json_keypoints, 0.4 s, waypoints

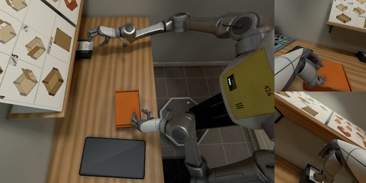R 796 -423 157, 73 9 -67, 68 -5 73, 57, tips 13 14 134, 25 87 136, 7 88 135, -11 89 131. L 537 42 165, 26 -65 -72, -91 -42 5, 30, tips 15 -28 134, 25 -73 135, 6 -74 135, -11 -75 131. Base. Camera 570 160 814, -4 -34 -94, -100 4 3
{"right": {"points": [707.5, -434.6, 237.9, 769.3, -421.5, 128.8, 821.8, -425.1, 185.6], "thumb": [12.6, 14.2, 133.9], "index": [25.1, 87.3, 135.7], "middle": [6.8, 88.2, 135.1], "ring": [-11.2, 88.6, 131.3]}, "left": {"points": [506.1, 119.7, 251.1, 514.5, 31.8, 166.1, 559.5, 52.5, 163.7], "thumb": [14.8, -27.8, 134.0], "index": [24.8, -73.3, 135.4], "middle": [6.3, -73.9, 135.1], "ring": [-11.3, -74.8, 131.0]}, "base": [0.0, 0.0, 0.000]}

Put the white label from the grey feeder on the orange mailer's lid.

{"right": {"points": [701.6, -465.9, 202.9, 759.3, -465.7, 90.8, 814.0, -466.1, 145.7], "thumb": [12.2, 14.1, 133.9], "index": [24.9, 87.1, 135.7], "ring": [-11.2, 88.8, 131.3]}, "left": {"points": [506.0, 120.3, 250.6, 514.4, 32.4, 165.6, 559.4, 53.1, 163.2], "thumb": [14.8, -27.3, 133.5], "index": [24.8, -73.8, 135.5], "middle": [6.4, -73.2, 135.0], "ring": [-11.3, -75.1, 131.0]}}
